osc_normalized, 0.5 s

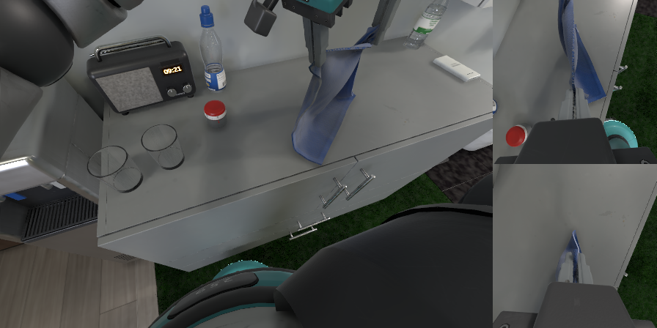R 454 -485 1063, 4 -24 -97, -97 -26 2, 4. L 362 -255 1106, 20 -45 -87, -92 -39 -1, 2. Camera 76 -23 1299, 51 -18 -84, -33 -94 0

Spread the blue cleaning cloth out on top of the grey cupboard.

[0.440, 0.193, -0.427, -0.049, -0.027, 0.232, 1.00, 0.429, 0.187, -0.472, 0.095, 0.039, -0.001, 1.00]
